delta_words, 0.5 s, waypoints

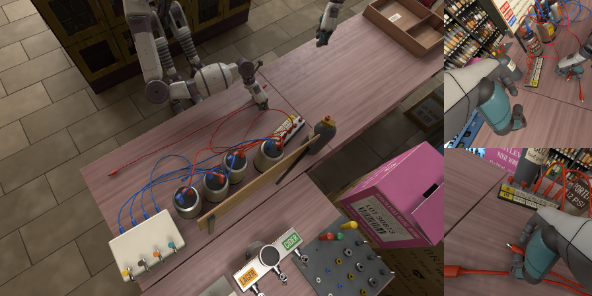R 261 1183 795, 13 99 7, 52 -1 -86, 13, tips 24 34 134, 26 82 135, 9 54 93. L 496 862 943, 0 100 0, 11 0 99, 11, tips 24 -36 133, 26 -80 135, 9 -55 93. Base. Camera 1184, 4 91 40, 100 -4 0

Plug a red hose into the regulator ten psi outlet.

R left 16 near 13 cw 1t500500500i500500500m499501500 L right 0 close 1t500500500i500500500m499500499
